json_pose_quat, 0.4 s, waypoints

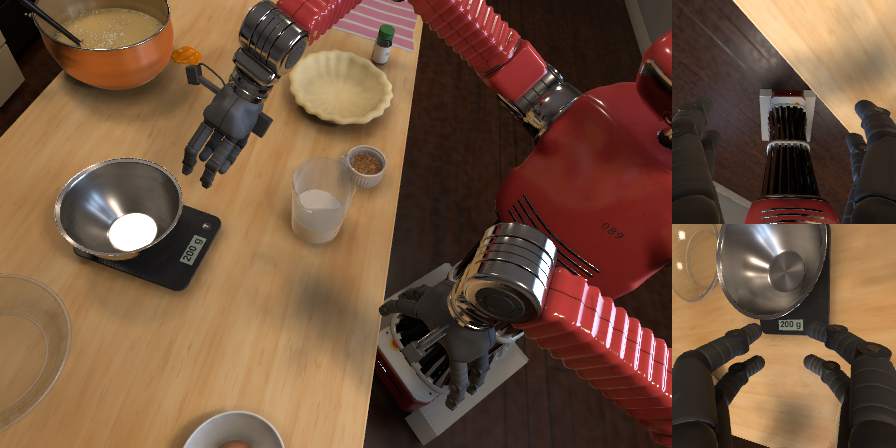R 674 -380 194, 50 1 -87, -72 -56 -42, 39, tips 18 -28 146, 18 28 146, -18 28 146, -18 -28 147. L 549 41 197, 0 0 -100, 0 -100 0, 126, tips 18 74 147, 18 -74 147, -18 -74 147, -18 74 147. Camera 839 71 784, -41 -37 -83, -82 55 16
{"right": {"position": [0.674, -0.380, 0.194], "rotation": [0.127, -0.854, 0.453, -0.224], "gripper": 0.039, "thumb": [0.018, -0.028, 0.146], "index": [0.018, 0.028, 0.146], "middle": [-0.018, 0.028, 0.146], "ring": [-0.018, -0.028, 0.147]}, "left": {"position": [0.549, 0.041, 0.197], "rotation": [0.000, 1.000, 0.000, -0.001], "gripper": 0.126, "thumb": [0.018, 0.074, 0.147], "index": [0.018, -0.074, 0.147], "middle": [-0.018, -0.074, 0.147], "ring": [-0.018, 0.074, 0.147]}}

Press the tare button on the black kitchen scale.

{"right": {"position": [0.679, -0.375, 0.134], "rotation": [0.085, -0.893, 0.371, -0.240], "gripper": 0.040, "index": [0.018, 0.028, 0.147], "middle": [-0.018, 0.027, 0.147]}, "left": {"position": [0.549, 0.039, 0.197], "rotation": [0.000, 1.000, 0.000, 0.000]}}
